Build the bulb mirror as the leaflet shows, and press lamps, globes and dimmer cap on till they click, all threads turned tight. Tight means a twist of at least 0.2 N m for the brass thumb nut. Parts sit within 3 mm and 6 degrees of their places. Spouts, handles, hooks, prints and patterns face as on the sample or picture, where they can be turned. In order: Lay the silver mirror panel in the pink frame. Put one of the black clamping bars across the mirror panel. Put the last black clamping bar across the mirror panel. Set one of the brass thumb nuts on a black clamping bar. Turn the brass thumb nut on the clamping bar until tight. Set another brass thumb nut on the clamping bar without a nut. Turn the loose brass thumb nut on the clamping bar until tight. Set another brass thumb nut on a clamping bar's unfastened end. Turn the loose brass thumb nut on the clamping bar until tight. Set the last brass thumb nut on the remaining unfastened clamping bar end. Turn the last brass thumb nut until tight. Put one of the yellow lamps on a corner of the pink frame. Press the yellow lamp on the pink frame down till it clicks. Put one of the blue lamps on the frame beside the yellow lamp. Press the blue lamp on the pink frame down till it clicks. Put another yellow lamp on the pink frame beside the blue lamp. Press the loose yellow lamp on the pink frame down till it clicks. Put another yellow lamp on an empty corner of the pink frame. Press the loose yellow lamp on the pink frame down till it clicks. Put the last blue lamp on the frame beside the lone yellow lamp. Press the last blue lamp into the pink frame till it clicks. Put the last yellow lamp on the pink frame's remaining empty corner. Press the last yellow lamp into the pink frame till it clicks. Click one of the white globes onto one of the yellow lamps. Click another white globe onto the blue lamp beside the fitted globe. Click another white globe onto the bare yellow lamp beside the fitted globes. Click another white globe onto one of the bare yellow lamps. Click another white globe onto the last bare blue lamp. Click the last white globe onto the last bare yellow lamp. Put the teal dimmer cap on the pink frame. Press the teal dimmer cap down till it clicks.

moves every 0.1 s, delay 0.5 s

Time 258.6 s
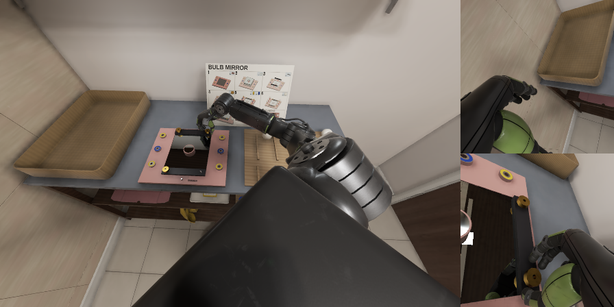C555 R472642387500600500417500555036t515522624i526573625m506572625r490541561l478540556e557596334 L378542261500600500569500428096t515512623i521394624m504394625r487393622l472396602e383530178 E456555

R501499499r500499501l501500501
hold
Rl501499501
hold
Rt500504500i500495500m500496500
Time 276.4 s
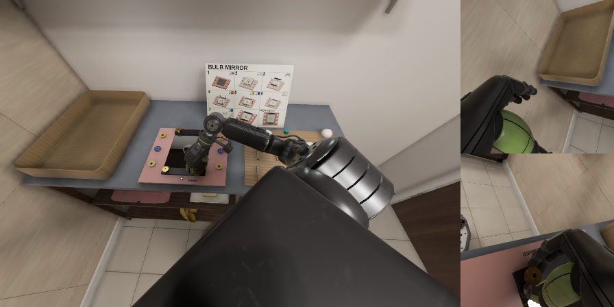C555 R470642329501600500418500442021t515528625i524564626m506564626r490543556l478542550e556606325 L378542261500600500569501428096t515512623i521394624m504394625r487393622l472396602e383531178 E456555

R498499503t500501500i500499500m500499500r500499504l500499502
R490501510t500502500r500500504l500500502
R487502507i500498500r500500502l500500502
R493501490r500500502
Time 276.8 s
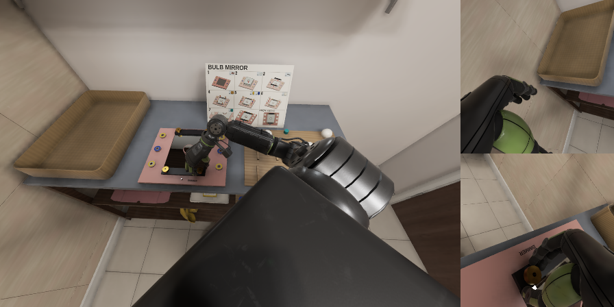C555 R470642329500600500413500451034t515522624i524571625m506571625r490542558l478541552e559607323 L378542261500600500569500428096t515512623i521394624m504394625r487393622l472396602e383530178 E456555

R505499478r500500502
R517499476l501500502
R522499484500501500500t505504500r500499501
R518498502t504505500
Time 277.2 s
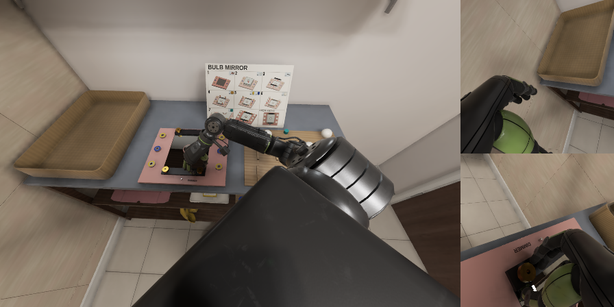C555 R467642332500600500413500451034t515522624i524572625m506571625r490541563l478540556e556607324 L378542261500600500569501428096t515512623i521394624m504394625r487393622l472396602e382531178 E456555

R508499517t501501500l500499501e502497503
R495500525e488500506
R486500524
R481499514m499494499
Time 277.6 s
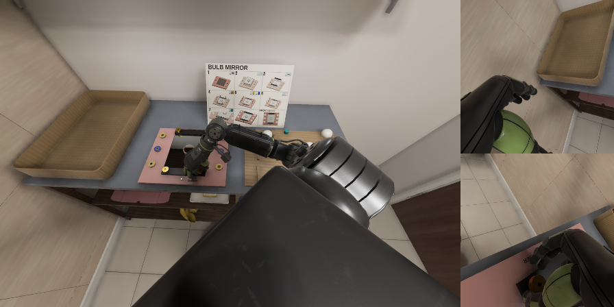C555 R470643324500600500413500450035t514521624i524571625m506571625r490541565l479540559e559608321 L378542261500600500569500428096t515512623i521394624m504394625r487393622l472396602e383530178 E456555

R484499499i499496500m500498500
R494499482m500499500
R506499474m500501500
R517499476
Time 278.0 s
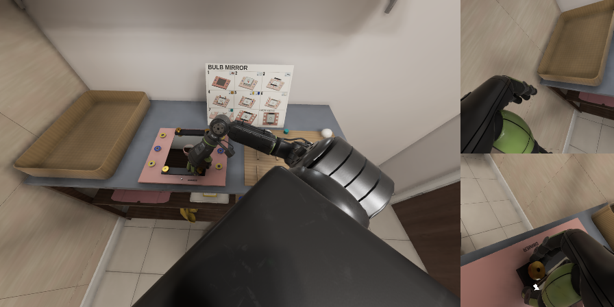C555 R471643332500600500413500451036t515523624i525575626m507573626r490540566l478539560e561607323 L378542261500600500569501428096t515512623i521394624m504394625r487393622l472396602e383531179 E456555

R520499485
R517499503t502504500
R509499517
R496500525
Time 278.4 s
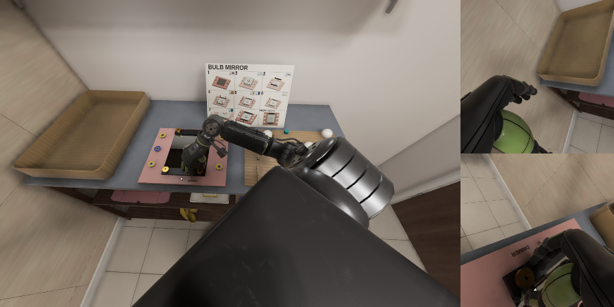C555 R466643329500600501413500451035t512521624i524571626m506570625r490540566l478539560e555608323 L378542261500600500569500428096t515512623i521394624m504394625r487393622l472396602e383530178 E456555

R486500525t500499500
R481500514t500499500m499494499
R484499499i499495499m500498500
R493499482
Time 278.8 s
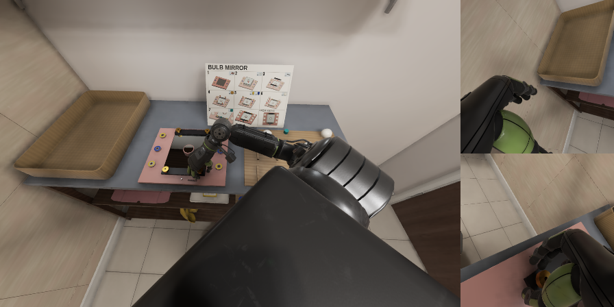C555 R473643326500600500413500451034t515523624i524570626m506572625r490540566l478539560e563607321 L378542261500600500569501428096t515512623i521394624m504394625r487393622l472396602e382531178 E456555

R505499474
R517499476i500501500m500501500
R521499485t505505500
R517499503
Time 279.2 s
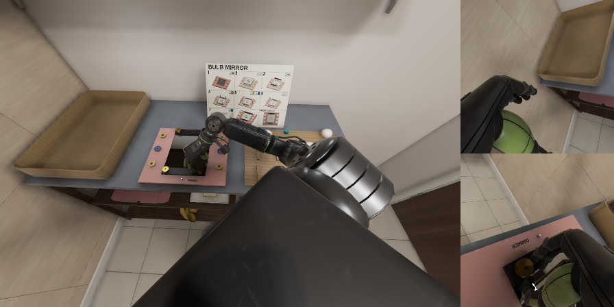C555 R467643333500600500413500451033t515523625i524571626m506571625r490540566l478539560e557607324 L378542261500600500569500428096t515512623i521394624m504394625r487393622l472396602e383531178 E456555

R508499517
R496499525e488500507
R486499525m500496499e478503507
R481499514t500499500
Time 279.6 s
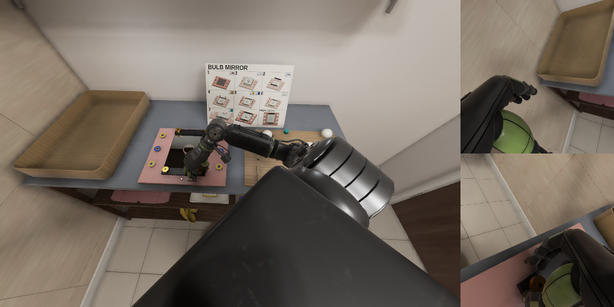C555 R470643324500600500413500451035t514521625i524570625m506571625r490540566l478539560e559608322 L378542261500600500569500428096t515512623i521394624m504394625r487393622l472396602e383530178 E456555

R484499498i499495500
R494499482i500499500
R505499475
R516499476
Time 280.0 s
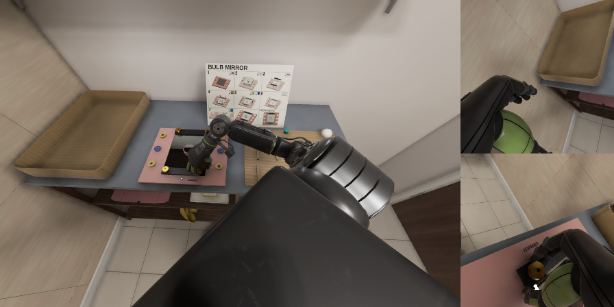C555 R471642331500600500413500451036t515523625i525574626m506573626r490540566l478539560e561606323 L378542261500600500569500428096t515512623i521394624m504394625r487393622l472396602e383530178 E456555

R521499485t505505500
R518499503m500501500
R508500517t500502500
R495500525
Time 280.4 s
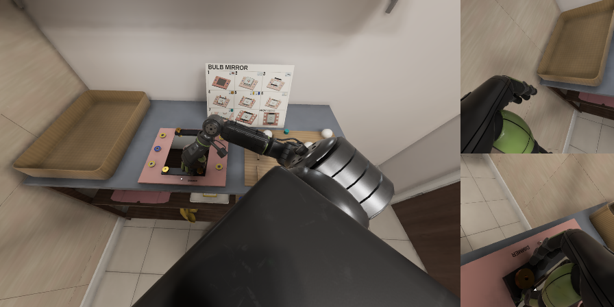C555 R466643329500600501413500451035t512520625i524570626m507570625r490540566l478539560e555608323 L378542261500600500569500428096t515512623i521394624m504394625r487393622l472396602e383530178 E456555

R486500525m499497500
R481499514m499494500
R484499498i499495499m500498500
R494499482i500499500
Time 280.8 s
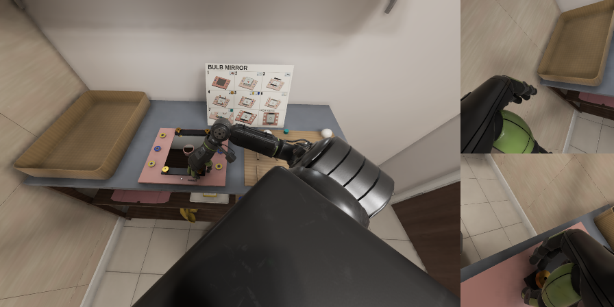C555 R473642326500600500413500451033t516523625i524571626m507572625r490540566l478539560e563607321 L378542261500600500569501428096t515512623i521394624m504394625r487393622l472396602e382531178 E456555

R506498474m500501500
R516499476t501500500
R520499485t506504499
R518499503t504504499
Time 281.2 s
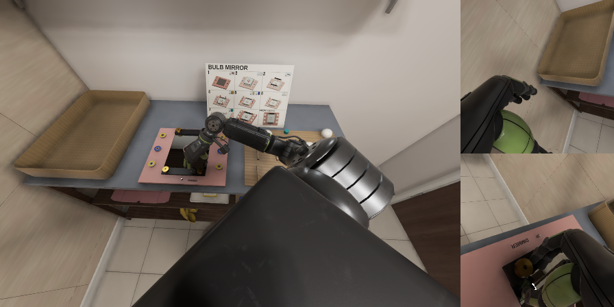C555 R467643333500600500413500451033t515523625i524571626m506570626r490540566l478539560e556607324 L378542261500600500569500428096t515512623i521394624m504394625r487393622l472396602e383530178 E456555

R508500517t501501500
R495500525
R486499525t499500500
R481499514m499495499
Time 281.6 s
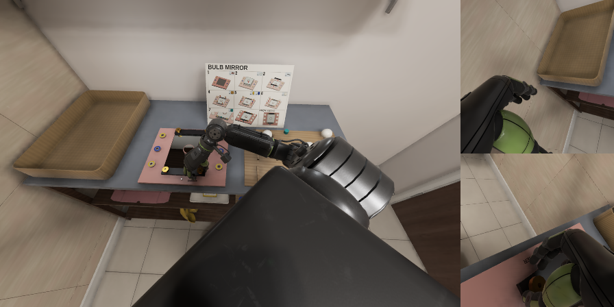C555 R470643324500600500413500451035t514521625i524571626m506571625r490540566l478539560e559608322 L378542261500600500569500428096t515512623i521394624m504394625r487393622l472396602e383530178 E456555

R484499498i499496499
R493499482
R505498475
R517499476e517502490
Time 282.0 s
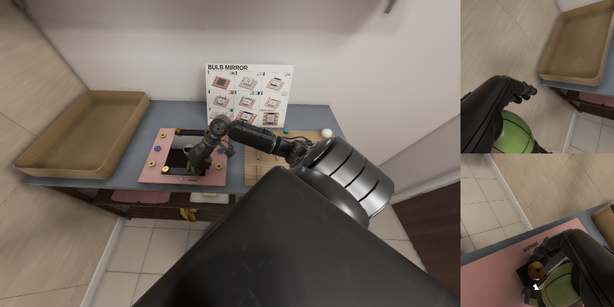C555 R471643332500600500413500451036t516523625i525574626m506573626r490540566l478539560e561606324 L378542261500600500569501428096t515512623i521394624m504394625r487393622l472396602e383530178 E456555

R521499484t506504500m501500500e520500491
R518499502t504505500
R508500517t501501500
R495500526
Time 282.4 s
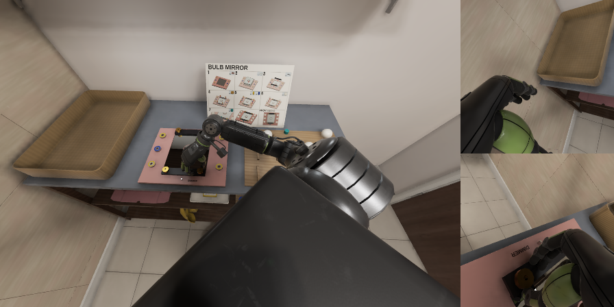C555 R466643329500600501413500451035t512521624i524570625m506570625r490540566l478539560e555607324 L378542261500600500569500428096t515512623i521394624m504394625r487393622l472396602e383530178 E456555

R486500525m499497499
R482500514
R484499498
R494498482
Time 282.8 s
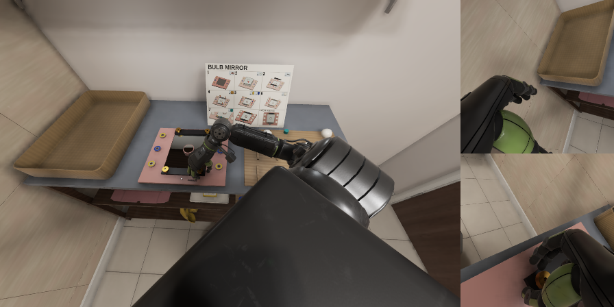C555 R473642326500600500413500451033t516523624i524570625m507571626r490540566l478539560e563607322 L378542261500600500569501428096t515512623i521394624m504394625r487393622l472396602e382530178 E456555

R505498474
R516499476
R521499485
R518499502t503505500
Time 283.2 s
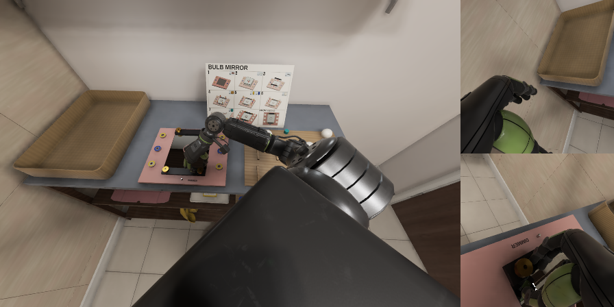C555 R467643333500600500413500451033t515523624i524571625m506571625r490540566l478539560e557607324 L378542261500600500569500428096t515512623i521394624m504394625r487393622l472396602e383530178 E456555

R508500517t501501500
R495500526
R489499521t500498500i500502500m499499500
R492499501m499497499
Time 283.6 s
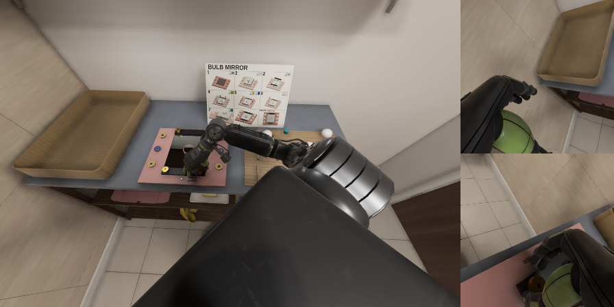C555 R470642324500600500413500451035t514521625i524571625m506571625r490540566l478539560e559608322 L378542261500600500569500428096t515512623i521394624m504394625r487393622l472396602e383530178 E456555

R497499489i499498500
hold
hold
R500499499
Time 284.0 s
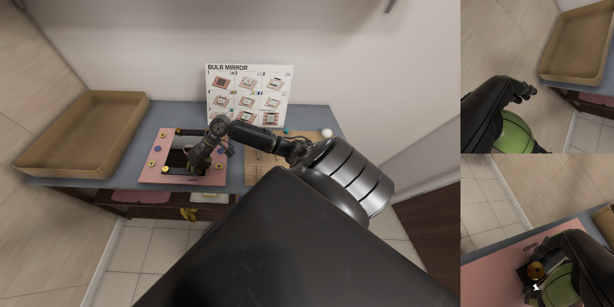C555 R471642331500600500413500451036t515523624i525574626m507573626r490540566l478539560e561606324 L378542261500600500569501428096t515512623i521394624m504394625r487393622l472396602e383530179 E456555

hold
hold
R493499508t500501500i500499500
R487499513t500505499i500497499m500498499l500501499
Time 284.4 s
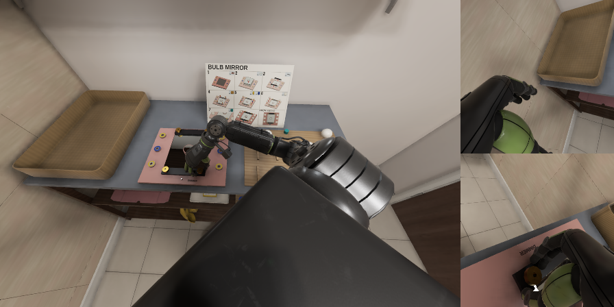C555 R469642329500600500413500451036t515521624i524573626m506572625r490540566l478539560e559606323 L378542261500600500569500428096t515512623i521394624m504394625r487393622l472396602e383530178 E456555

R491499498t500501500i500499500m501500500l501500500
R500499480i500499500m500499500
R512499476
R521500479t505503500
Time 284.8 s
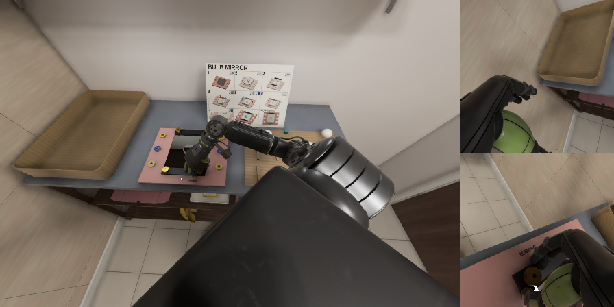C555 R469643329500600500413500451036t515521624i524572626m506572625r490540566l478539560e559606323 L378542261500600500569500428096t515512623i521394624m504394625r487393622l472396602e383530178 E456555

R521499494t507507500e519497494
R515499512t502503500
R502500523t500501500
R489500527m500499500
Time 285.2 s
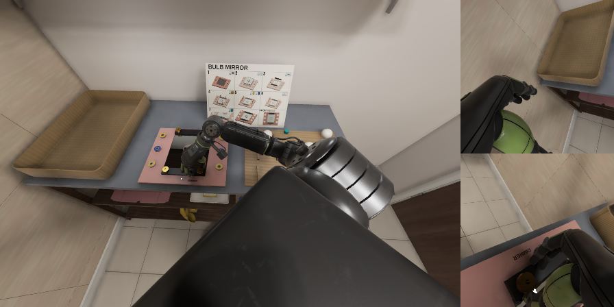C555 R467642327500600501413501451039t509518624i524571625m506571625r490540566l479539560e556607323 L378542261500600500569500428096t515512623i521394624m504394625r487393622l472396602e383530178 E456555

R481499519m500494499
R481499505
R489499487m500499500
R500499475
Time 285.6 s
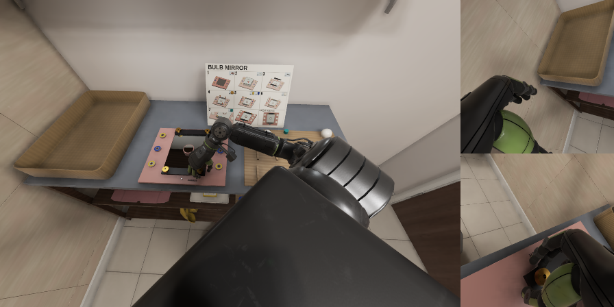C555 R473642327500600500413500451035t516523625i524570625m506574626r490540566l479539560e563606322 L378542261500600500569501428096t515512623i521394624m504394625r487393622l472396602e382531178 E456555

R512499474m500501500
R521499479
R520499495t506507499
R514499513t502503500
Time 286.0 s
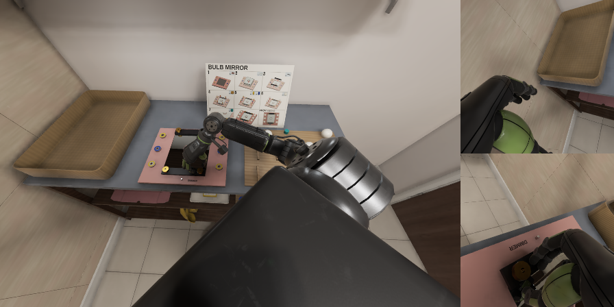C555 R466643332500600500413500451032t515523624i524571625m506570625r490540566l479539560e555607324 L378542261500600500569500428096t515512623i521394624m504394625r487393622l472396602e383530178 E456555

R501500524t500501500
R489500526t500499500
R482499518m499494499
R480499505
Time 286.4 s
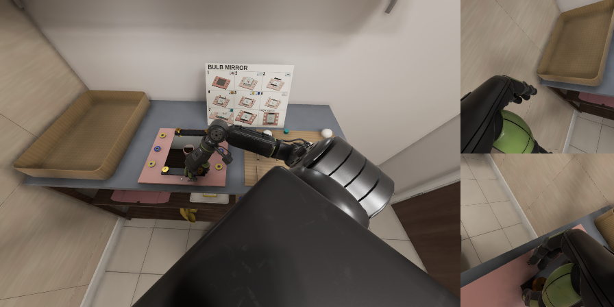C555 R471643324500600500413500451034t514522625i524571625m506571625r490540566l479539560e561607322 L378542261500600500569501428096t515512623i521394624m504394625r487393622l472396602e383530178 E456555

R488499487m500499500
R500499475
R513499475
R521499480t504504500e521500491
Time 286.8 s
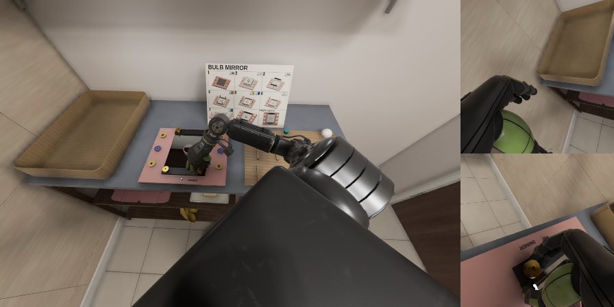C555 R470643333500600500413500451035t515523624i525574626m507572625r490540566l479539560e560605324 L378542261500600500569500428096t515512623i521394624m504394625r487393622l472396602e383531178 E456555

R520499495t506508500e518497495
R514499512t501503500e510494501
R501499523
R489500526t499499500
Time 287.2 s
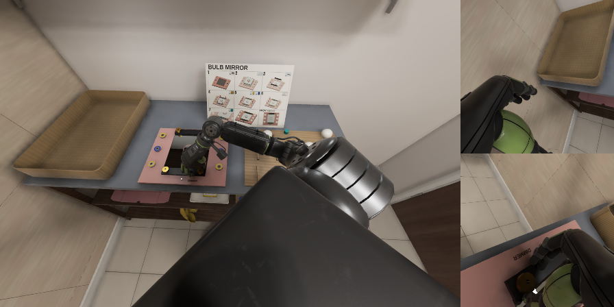C555 R467643327500600501413501451039t510517624i524571625m506570625r490540566l479539560e556607324 L378542261500600500569500428096t515512623i521394624m504394625r487393622l472396602e383530178 E456555

R482500518
R481499505
R488499487
R499499476
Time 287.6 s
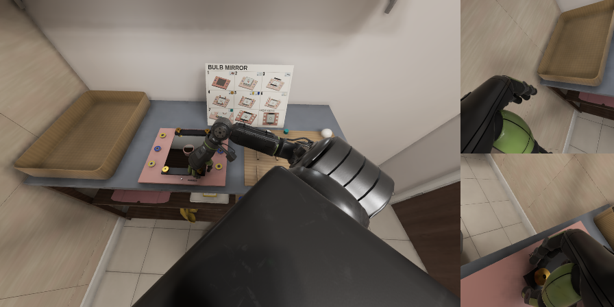C555 R473643327500600500413500451034t516524624i524571625m507574626r490540566l479539560e563606322 L378542261500600500569501428096t515512623i521394624m504394625r487393622l472396602e382531178 E456555

R512499475
R521499479t505504500
R521499494t507508500
R515499512t503503500
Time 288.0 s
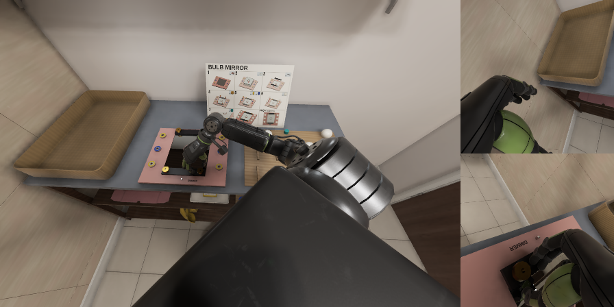C555 R466643332500600500413500451033t515523624i524571625m506571625r490540566l479539560e556606325 L378542261500600500569500428096t515512623i521394624m504394625r487393622l472396602e383531178 E456555

R501499524t500501500
R489500526t499499500
R482500519
R480499505
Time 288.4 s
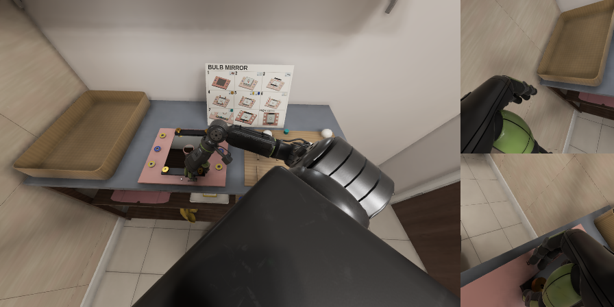C555 R471643324500600500413500451034t514522624i524571625m506571625r490540566l479539560e561607322 L378542261500600500569501428096t515512623i521394624m504394625r487393622l472396602e383531178 E456555

R488499487
R500499475
R513498474
R521499479t505504500
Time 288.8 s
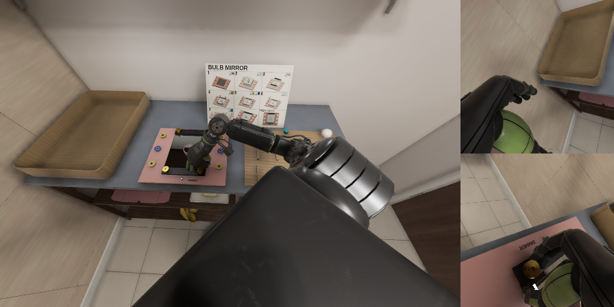C555 R470643333500600500413500451035t515523625i525574626m507571625r490540566l479539560e560605325 L378542261500600500569500428096t515512623i521394624m504394625r487393622l472396602e383531178 E456555

R520499495t507508500e518497495
R514499513t502503500
R502500523
R489500526
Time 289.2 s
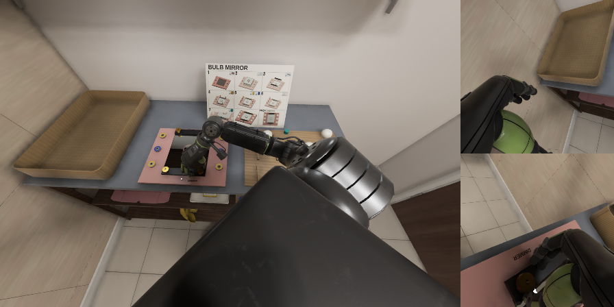C555 R467643327500600501413501451039t509517625i524571625m506571625r490540566l479539560e556607324 L378542261500600500569500428096t515512623i521394624m504394625r487393622l472396602e383531177 E456555

R481500519
R480499505
R489499487
R500499475
